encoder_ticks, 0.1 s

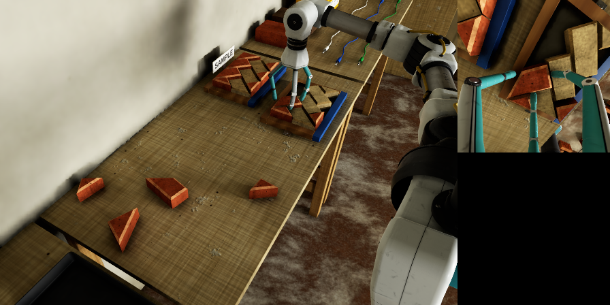R joints 91 75 -76 79 -93 97 -2, 546 -515 50, -1 0 -100, -99 -10 1, 72, tips 0 -52 200, 44 26 200, -22 12 199. Torso joints 234. Base. Camera 110 427 774, 43 -59 -69, -81 -59 0
3081,2900,1185,2941,986,3147,2020,72,0,-52,200,44,26,200,-22,12,199,234,0,0,2048

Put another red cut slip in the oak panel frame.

3102,2893,1196,2943,985,3180,2022,82,0,-53,200,49,30,201,-28,18,200,234,0,0,2048
